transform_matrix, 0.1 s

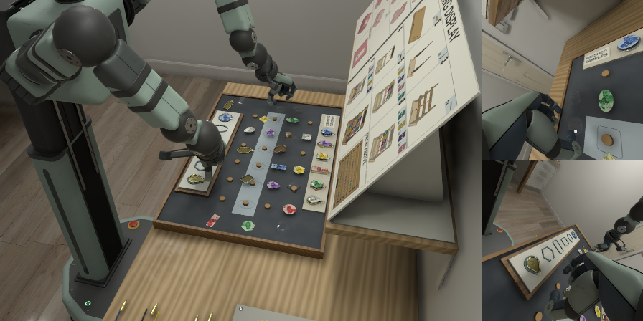R 412 -140 82, 1 0 -100, -14 99 0, 21, tips 14 16 91, 14 63 92, 5 36 62, -9 34 55. L 506 237 45, -4 -2 -100, -63 -78 4, 23, tips 14 -15 90, 13 -64 91, 5 -36 62, -8 -34 55. Base. Camera 705 -895 805, -21 73 -65, 97 26 -3
right matrix: -0.990 -0.139 0.012 0.412 -0.139 0.990 0.003 -0.140 -0.013 0.002 -1.000 0.082; gripper: 0.021; thumb: 0.014 0.016 0.091; index: 0.014 0.063 0.092; middle: 0.005 0.036 0.062; ring: -0.009 0.034 0.055
left matrix: 0.775 -0.631 -0.035 0.506 -0.631 -0.775 -0.023 0.237 -0.013 0.040 -0.999 0.045; gripper: 0.023; thumb: 0.014 -0.015 0.090; index: 0.013 -0.064 0.091; middle: 0.005 -0.036 0.062; ring: -0.008 -0.034 0.055
base: 0.000 0.000 0.000

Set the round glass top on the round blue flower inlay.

right matrix: -0.990 -0.139 0.012 0.412 -0.139 0.990 0.003 -0.140 -0.012 0.001 -1.000 0.082; gripper: 0.020; index: 0.013 0.062 0.092
left matrix: 0.770 -0.638 -0.028 0.505 -0.638 -0.769 -0.026 0.236 -0.005 0.038 -0.999 0.037
